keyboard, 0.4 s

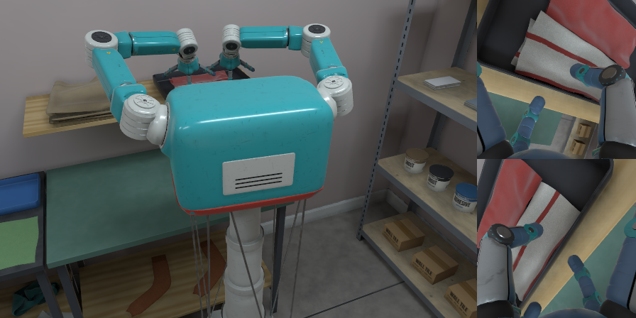R -37 596 1533, -7 82 57, 9 58 -81, 43, tips 0 -28 123, 96 0 109, 0 29 123, -94 0 110. L -189 595 1483, -6 81 58, -9 -58 81, 44, tips 0 29 123, 96 0 108, 0 -29 123, -95 0 110. Base. Camera 1858, 0 55 83, 100 0 0

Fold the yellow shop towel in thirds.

R> d15 r5 s12 k4 e6 z3 thumb 0 -1 0 middle 0 2 0 L> d8 r6 s18 k4 e6 z2 thumb 0 1 0
